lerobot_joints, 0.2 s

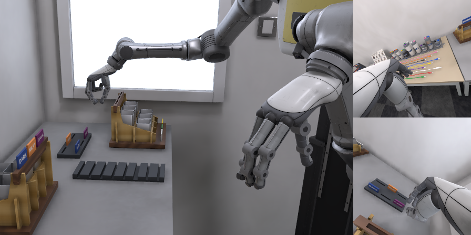R joints -18 50 24 86 52 -52 8, 365 -786 163, 2 6 -100, 86 -51 -1, 9, tips 17 39 133, 25 65 135, 7 64 134, -11 44 70. L joints 7 -2 -17 144 -12 -115 10, 446 198 322, 0 0 -100, -100 0 0, 104, tips 9 10 133, 25 -112 135, 6 -113 135, -11 -113 131. Torso joints 873. Base. Camera 852 541 560, -51 -80 -31, -85 53 4
{"right_j1.pos": -18.4, "right_j2.pos": 50.3, "right_j3.pos": 23.8, "right_j4.pos": 85.7, "right_j5.pos": 51.8, "right_j6.pos": -52.1, "right_j7.pos": 8.4, "right_grip.pos": 9, "right_thumb_x.pos": 16.8, "right_thumb_y.pos": 39.4, "right_thumb_z.pos": 132.9, "right_index_x.pos": 25.4, "right_index_y.pos": 64.8, "right_index_z.pos": 134.9, "right_middle_x.pos": 6.6, "right_middle_y.pos": 64.5, "right_middle_z.pos": 134.3, "right_ring_x.pos": -10.8, "right_ring_y.pos": 43.6, "right_ring_z.pos": 69.6, "left_j1.pos": 7.5, "left_j2.pos": -1.7, "left_j3.pos": -16.7, "left_j4.pos": 143.8, "left_j5.pos": -12.0, "left_j6.pos": -115.2, "left_j7.pos": 10.5, "left_grip.pos": 100, "left_thumb_x.pos": 8.8, "left_thumb_y.pos": 10.0, "left_thumb_z.pos": 133.1, "left_index_x.pos": 24.9, "left_index_y.pos": -112.4, "left_index_z.pos": 134.9, "left_middle_x.pos": 6.5, "left_middle_y.pos": -112.6, "left_middle_z.pos": 135.3, "left_ring_x.pos": -11.4, "left_ring_y.pos": -113.2, "left_ring_z.pos": 131.3, "t1.pos": 873.4, "forward.pos": 0.0, "left.pos": 0.0, "turn_left.pos": 0.0}

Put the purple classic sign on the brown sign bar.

{"right_j1.pos": -11.3, "right_j2.pos": 49.1, "right_j3.pos": 19.6, "right_j4.pos": 75.8, "right_j5.pos": 52.3, "right_j6.pos": -47.9, "right_j7.pos": 4.8, "right_grip.pos": 11, "right_thumb_x.pos": 15.8, "right_thumb_y.pos": 35.4, "right_thumb_z.pos": 133.9, "right_index_x.pos": 25.4, "right_index_y.pos": 65.8, "right_index_z.pos": 134.9, "right_middle_x.pos": 6.6, "right_middle_y.pos": 65.4, "right_middle_z.pos": 135.3, "right_ring_x.pos": -10.8, "right_ring_y.pos": 44.0, "right_ring_z.pos": 71.0, "left_j1.pos": 7.4, "left_j2.pos": -1.7, "left_j3.pos": -16.6, "left_j4.pos": 143.9, "left_j5.pos": -12.0, "left_j6.pos": -115.2, "left_j7.pos": 10.5, "left_grip.pos": 100, "left_thumb_x.pos": 8.8, "left_thumb_y.pos": 10.0, "left_thumb_z.pos": 133.1, "left_index_x.pos": 24.9, "left_index_y.pos": -112.4, "left_index_z.pos": 134.9, "left_middle_x.pos": 6.5, "left_middle_y.pos": -112.6, "left_middle_z.pos": 135.3, "left_ring_x.pos": -11.4, "left_ring_y.pos": -113.2, "left_ring_z.pos": 131.3, "t1.pos": 873.5, "forward.pos": -0.2, "left.pos": 0.1, "turn_left.pos": 0.0}
